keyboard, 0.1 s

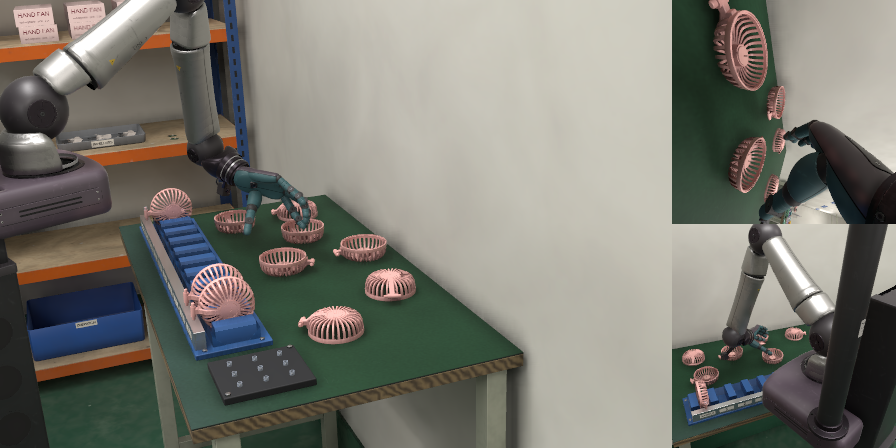R -149 542 1588, 18 61 -77, 98 -3 20, 96, tips 15 -12 123, 21 101 126, 4 107 125, -13 107 122, -28 105 102. Base. Camera 1408, -2 32 95, 100 5 0

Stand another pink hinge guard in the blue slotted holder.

> x1
